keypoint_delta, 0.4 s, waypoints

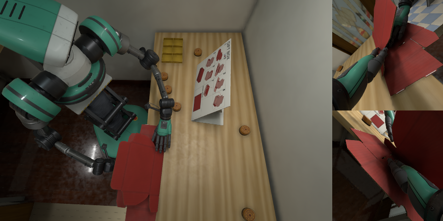R -207 1019 124, 29 96 4, 93 -29 21, 30, tips 55 104 75, 27 144 97, 4 155 101, -18 144 98, -40 123 85. L -55 970 268, -2 100 -8, 16 8 98, 33, tips 55 -104 74, 26 -150 88, 4 -153 102, -18 -145 98, -40 -122 85. Base. Camera 1758, -3 92 40, 100 3 0

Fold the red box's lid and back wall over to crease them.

R502514501495498502468512497t500500500i500492508m503483516r502491508l500499500 L559498496462499480463491490t500500500i506509513m500500500r500500500 B500500500
